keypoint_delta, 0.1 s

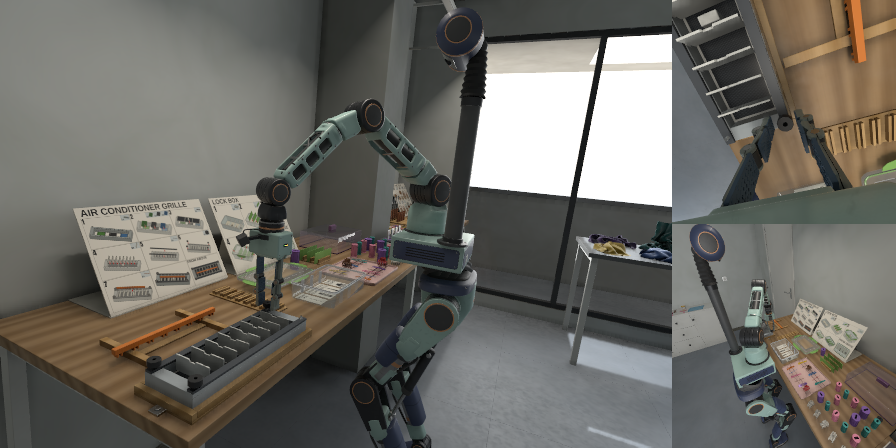R -147 374 919, 0 100 0, -86 0 50, 36. Base. Camera 1211, 1 17 98, 100 -8 0

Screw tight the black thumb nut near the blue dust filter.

R500500500503500505497500495 B500500500
